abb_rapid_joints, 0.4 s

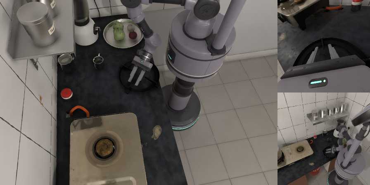R joints 18 82 127 105 82 -51, 390 85 26, 55 59 -59, 73 -69 0, 38. Torso joints 281. Camera 490 777 1104, -9 -49 -87, -98 18 0
MoveAbsJ [17.7,81.8,126.6,105.1,82.3,-50.7], vmax, fine, tool0;
g_MoveTo 37.6;
Set_torso [280.7];

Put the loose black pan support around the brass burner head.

MoveAbsJ [17.6,81.9,126.6,105.2,82.4,-50.7], vmax, fine, tool0;
g_MoveTo 0.0;
